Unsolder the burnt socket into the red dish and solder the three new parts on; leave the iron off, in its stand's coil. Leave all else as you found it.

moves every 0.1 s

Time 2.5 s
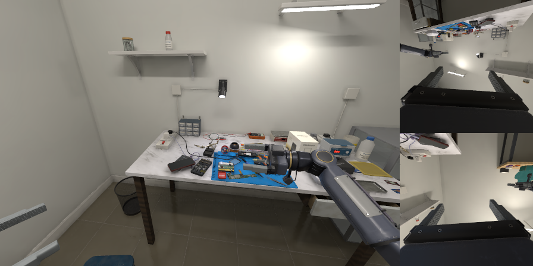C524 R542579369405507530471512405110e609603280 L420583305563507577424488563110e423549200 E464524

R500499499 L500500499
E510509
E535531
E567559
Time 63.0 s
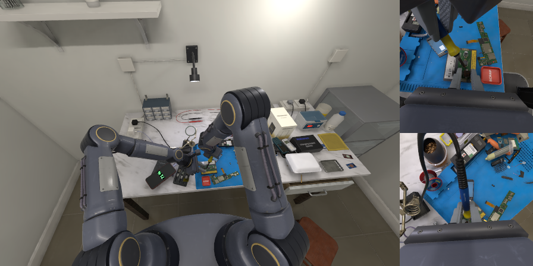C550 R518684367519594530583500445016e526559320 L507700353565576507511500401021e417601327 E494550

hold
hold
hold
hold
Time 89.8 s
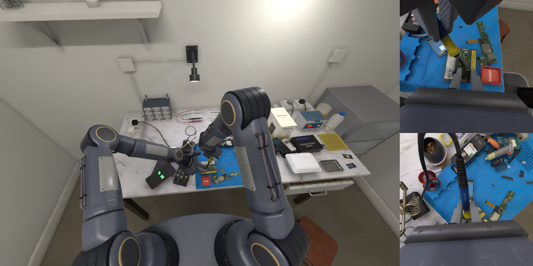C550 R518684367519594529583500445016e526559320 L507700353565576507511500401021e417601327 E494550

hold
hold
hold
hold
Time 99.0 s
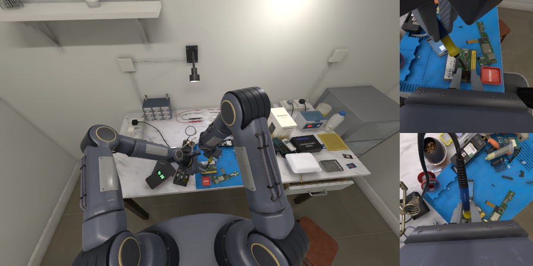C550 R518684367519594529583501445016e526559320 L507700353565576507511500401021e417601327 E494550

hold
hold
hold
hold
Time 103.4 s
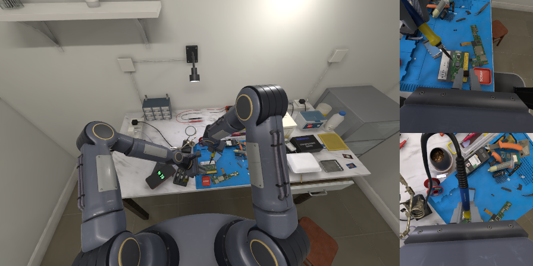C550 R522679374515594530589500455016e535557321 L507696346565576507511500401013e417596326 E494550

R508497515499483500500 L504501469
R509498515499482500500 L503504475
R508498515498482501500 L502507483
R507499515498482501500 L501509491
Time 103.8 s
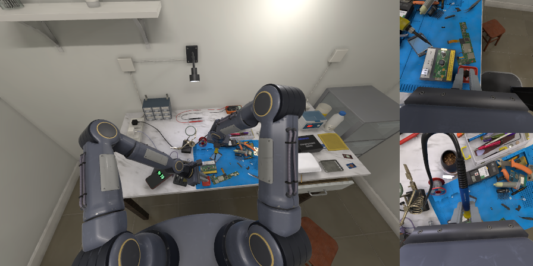C550 R525679381506595530598500480016e547559325 L509699337565576507511500401013e420595327 E494550

R508498515499482501500 L500510496
R508498514499483501500 L500509499
R507498512499484501500 L500505499
R505499509499488500500 L500502499
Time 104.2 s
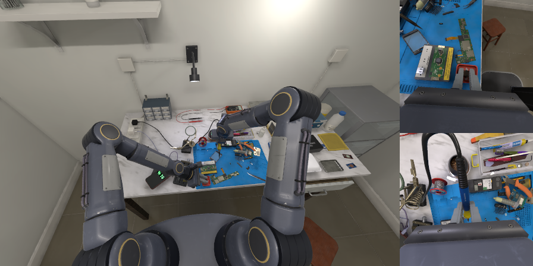C550 R528679387498596529600501504016e559563327 L509702337565575507511500401013e420598328 E494550

R503499505499492500500 L500501499500500500510
L500501499500500500506
R500499500 L500500499
hold
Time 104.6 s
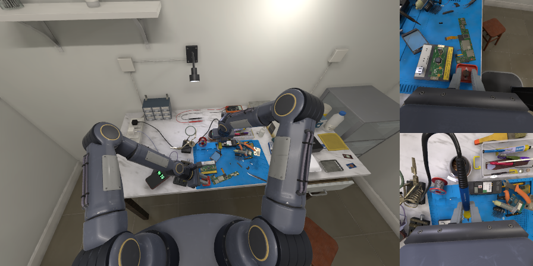C550 R529679388497596528600501509016e563565328 L509702336565575507511500401023e420598328 E494550

hold
hold
hold
hold
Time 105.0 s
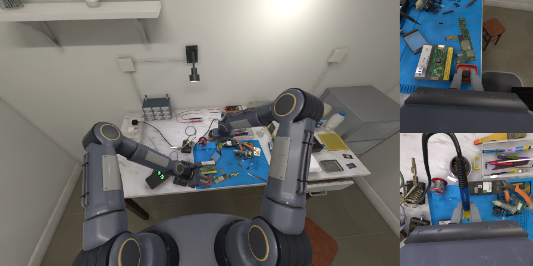C550 R529679388497596528600501509016e563565328 L509702336565576507511500401019e420598328 E494550

hold
hold
hold
R499499499
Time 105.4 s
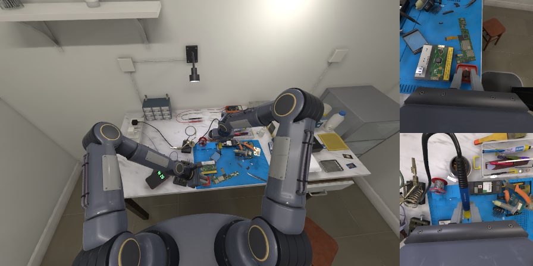C550 R529679388497596528600501509016e563565328 L509702336565576507511500401019e420598328 E494550

hold
hold
hold
L500496499
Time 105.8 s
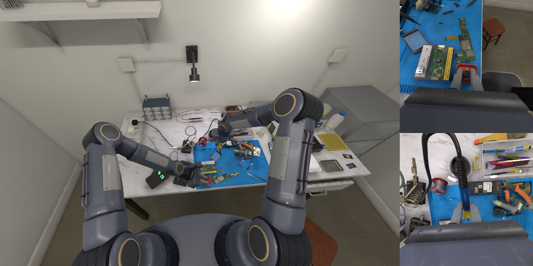C550 R529679388497596528600501509016e563565328 L509702336565576507511500401019e420598328 E494550

L500493499
L500487499
L500484500500498501505
L499486504499494502500
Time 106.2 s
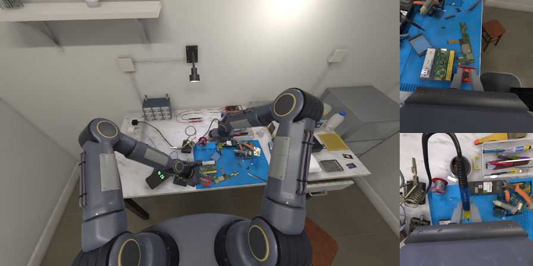C550 R529679388497596528600501509016e563565328 L509697337564576509513500401019e421593327 E494550

L499491506499490503500
L499495508498486504500
L499498509498483505500
L499499510498482505500
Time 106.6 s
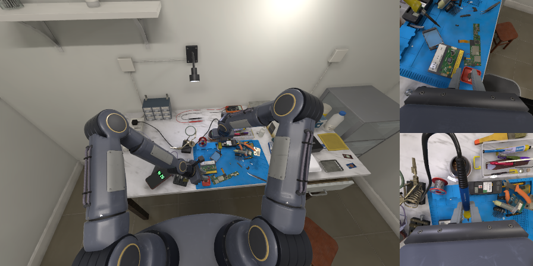C550 R529679388497596528600501509016e563565328 L508695341556580519535498406024e431583327 E494550

L498500510498483504500
L498500511498482505500
L498499511498482505500
L498498511498482504500
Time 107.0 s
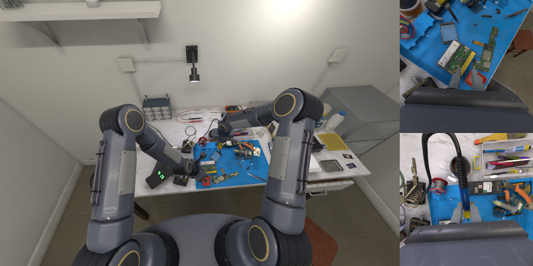C550 R529679388497596528600501509016e562565328 L507695346544584530558498419024e446575325 E494550

L497500510497483504500
L497500510497483504500
L498500509497483504500
L498500510496482504500
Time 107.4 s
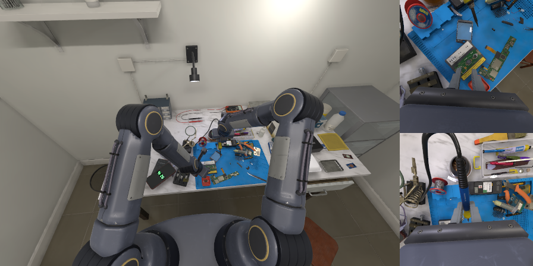C550 R529679388497596528600501509016e562565328 L506695350533588535575498434024e461570321 E494550

L498500510496483503500
L497500511496482503500
L497501510496482503500
L498501509496483503500
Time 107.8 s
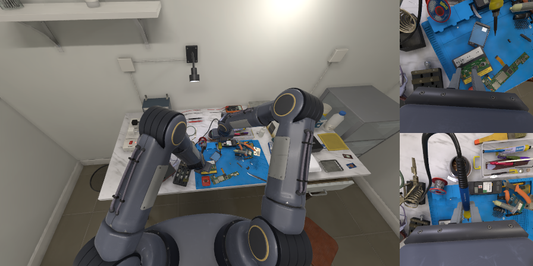C550 R529679388497596528600501509016e562565328 L505696355518592536591499459024e477568314 E494550

L498500510495483502500
L497500510495482501500
L497501510495482501500
L497501510495483501500e545521474
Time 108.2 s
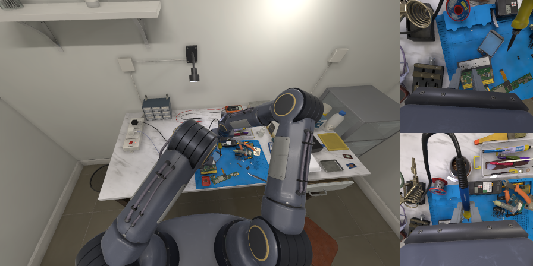C550 R529679388497596528600501509016e562565328 L504696359508594533598498481024e495571304 E494550

L498500510495483501500e541525476
L499500510496483501500e530525484
L497501509496484501500
L497500505497489501500
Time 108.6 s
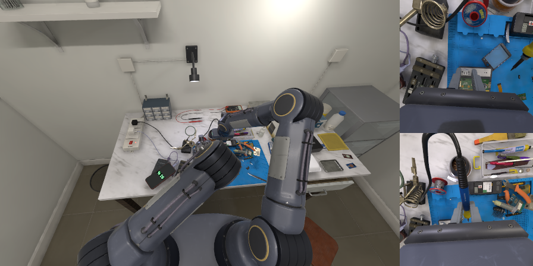C550 R528679388497596528600501509016e562565328 L504697364499596526600499509024e509581296 E494550

L498500501
hold
hold
hold
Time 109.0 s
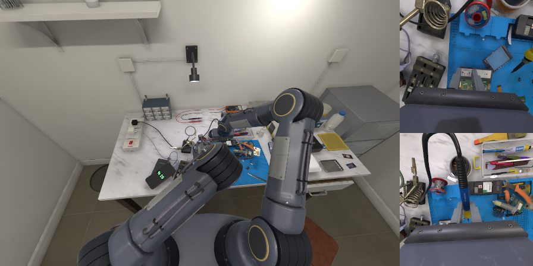C550 R528679388497596528600501509016e562565328 L504697365498597526599500510024e510583296 E494550

L499501499501500500500
L499504498502500500500
L499507497502500499500
L499508498502499499500
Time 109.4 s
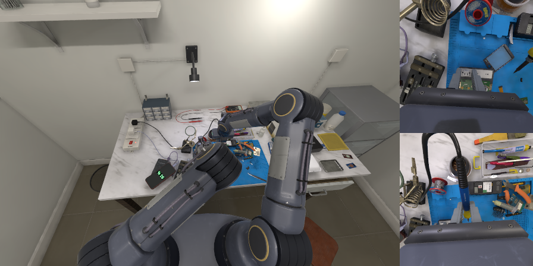C550 R528679388497596528600501509016e562565328 L504699364498596528599499511024e510583296 E494550

L499506499
L500504499501500500500
hold
L499500499
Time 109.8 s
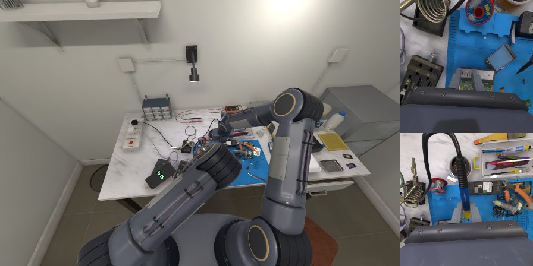C550 R528679388497596528600501509016e562565328 L504701364498596529599499511024e510584297 E494550

hold
L499499499500500499486
hold
L499499499500500500500
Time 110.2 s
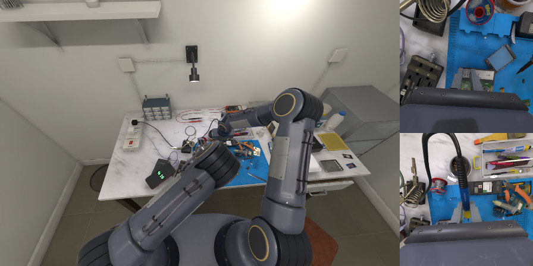C550 R528679388497596528600501509016e562565328 L504701364499596529599498511014e509584298 E494550

hold
L500499499500500500495
hold
hold
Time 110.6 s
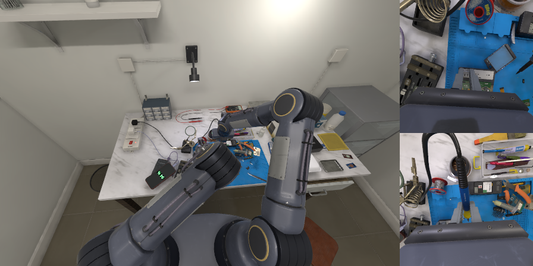C550 R528679388497596528600501509016e562565328 L504701364499596529599498511014e510584297 E494550

hold
L499498499
L499497499
L499497499
